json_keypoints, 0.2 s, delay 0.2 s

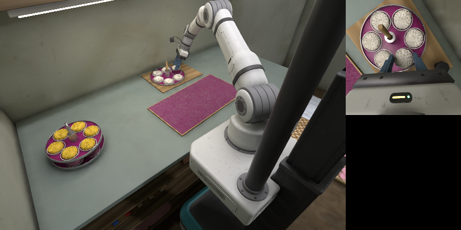R 743 -187 861, 20 37 -91, 88 -48 0, 53. Base. Camera -183 499 1469, 61 -42 -67, -60 -80 -4
{"arm": {"points": [719.3, -230.9, 969.7, 711.2, -169.5, 860.6, 775.2, -204.2, 860.7]}, "base": [0.0, 0.0, 0.000]}

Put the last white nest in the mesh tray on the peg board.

{"arm": {"points": [719.7, -230.8, 967.1, 713.7, -169.8, 858.0, 775.8, -203.4, 858.7]}, "base": [0.1, 0.0, 0.000]}
